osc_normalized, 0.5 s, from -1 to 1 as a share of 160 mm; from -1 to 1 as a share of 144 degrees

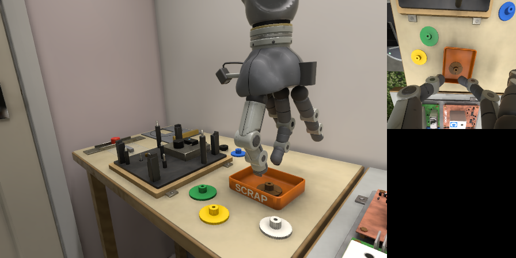R 502 -275 877, 0 0 -100, 97 -23 0, 29, tips 0 -27 176, 30 125 157, 0 25 178, -30 125 157. Camera 138 -383 1028, 79 56 -25, 57 -82 -7

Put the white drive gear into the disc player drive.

[-0.145, -0.064, 0.062, 0.000, 0.001, -0.398, 0.61, 0.000, 0.000, 0.000, 0.000, 0.000, 0.000, 0.000, 0.000, 0.000, 0.000, 0.000, 0.000]
